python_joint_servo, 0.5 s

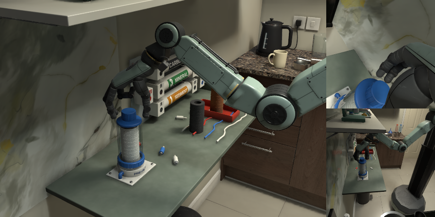R joints 15 40 84 12 -89 -17, 771 -129 212, -1 -1 -100, 100 9 -1, 75, tips 19 7 149, 31 101 150, 8 101 150, -13 48 80. Torso joints 759. Camera 511 745 646, 16 -89 -42, -98 -17 0
arm.servo_j([0.268, 0.690, 1.472, 0.203, -1.551, -0.304])
arm.gripper.move(0.075)
arm.move_thumb(0.019, 0.007, 0.149)
arm.move_index(0.031, 0.101, 0.150)
arm.move_middle(0.008, 0.101, 0.150)
arm.move_ring(-0.013, 0.048, 0.080)
torso.move(0.759)

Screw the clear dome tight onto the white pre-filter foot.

arm.servo_j([0.357, 0.884, 1.080, 0.598, -1.684, -1.056])
arm.gripper.move(0.059)
arm.move_thumb(0.019, 0.014, 0.149)
arm.move_index(0.031, 0.091, 0.150)
arm.move_middle(0.008, 0.091, 0.150)
